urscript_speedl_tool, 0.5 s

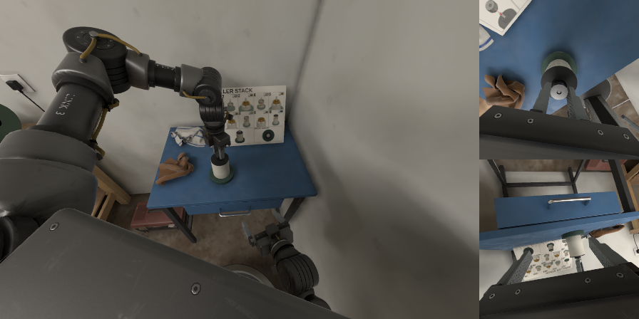R 73 585 210, -34 47 82, -92 0 -38, 110. L -86 500 453, 0 100 0, 67 0 -74, 31. Base. Head 18 50. Camera 1455, 0 77 64, 100 0 0

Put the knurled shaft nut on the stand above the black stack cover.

speedl(in_tool([0.000, 0.000, 0.000, 0.00, 0.00, 0.00]), a=5) # right
rq_move(0) # right
speedl(in_tool([0.000, 0.000, 0.000, 0.00, 0.00, 0.58]), a=5) # left
rq_move(194) # left
set_base([0.000, 0.000, 0.000])
set_head([0.00, 0.00])
